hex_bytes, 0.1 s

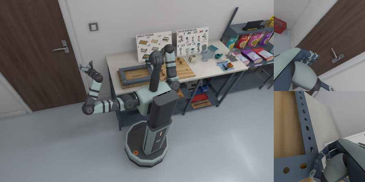R 171 1196 1361, 1 100 -1, -82 1 57, 3, tips 13 27 91, 16 47 91, 5 38 53, -8 37 46. L -371 899 1016, -9 5 100, 94 -34 10, 81, tips 13 10 103, 18 -89 104, 3 -89 105, -11 -90 102. Base. Camera 2081, 3 77 64, 100 -4 0

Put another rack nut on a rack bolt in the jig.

7F87FC8018017F49FBFFF800800800800800800800800800800800800800800800800800800000800800800800800800800800800800800800800800800
